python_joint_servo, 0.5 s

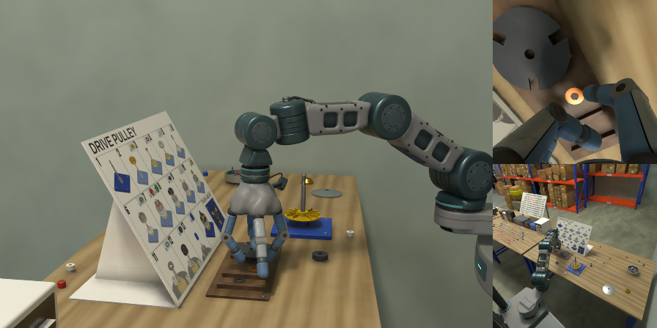R joints -8 -27 51 50 0 79 -77, 644 318 41, -1 0 -100, -38 92 0, 68, tips 0 29 121, 28 0 157, 0 116 144, -28 0 158. Torso joints 533. Base. Camera 362 1422 473, 26 -94 -21, -96 -27 1
arm.servo_j([-0.138, -0.477, 0.888, 0.878, 0.003, 1.382, -1.349])
arm.gripper.move(0.068)
arm.move_thumb(0.000, 0.029, 0.121)
arm.move_index(0.028, 0.000, 0.157)
arm.move_middle(0.000, 0.116, 0.144)
arm.move_ring(-0.028, 0.000, 0.158)
torso.move(0.533)
base.move(0.000, 0.000, 0.000)

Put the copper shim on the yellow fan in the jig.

arm.servo_j([-0.125, -0.493, 0.883, 0.901, 0.007, 1.356, -1.349])
arm.move_middle(0.000, 0.115, 0.145)
arm.move_ring(-0.029, 0.000, 0.158)
